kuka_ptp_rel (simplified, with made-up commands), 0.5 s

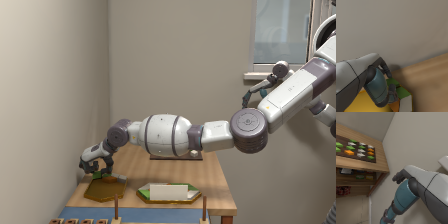R joints 15 26 6 132 25 -98 13, 528 -315 1004, 0 -1 -100, 100 0 0, 119, tips 21 -14 152, 30 130 154, 6 130 155. L joints 42 45 -14 55 54 -46 21, 799 661 855, 20 -32 -93, -84 -54 0, 12, tips 25 -35 133, 26 -79 135, 9 -56 79. Torso joints 554. Base. Camera -196 1636 1384, 55 -81 -20, -83 -56 1

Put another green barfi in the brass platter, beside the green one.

L: PTP_REL {A1 0.35, A2 -0.65, A3 -0.10, A4 -1.42, A5 0.15, A6 0.77, A7 -0.99}
L: GRIP(0.0)
